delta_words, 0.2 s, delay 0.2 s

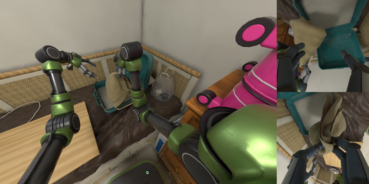R -133 335 522, -34 92 20, 40 34 -85, 2, tips 0 -2 142, 12 20 144, -12 14 148. L -313 340 570, 60 75 28, -24 -16 96, 95, tips 0 57 146, 12 -55 147, -12 -55 146. Base. Head -24 44. Camera 725, 0 70 72, 100 0 0

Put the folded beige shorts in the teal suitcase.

R left 2 up 1 near 2 tipaway 0 close 2t500520487i500487496m500472486 L left 2 down 1 near 3 cw 1 open 1t500501500i500500500m500500500 B500500500
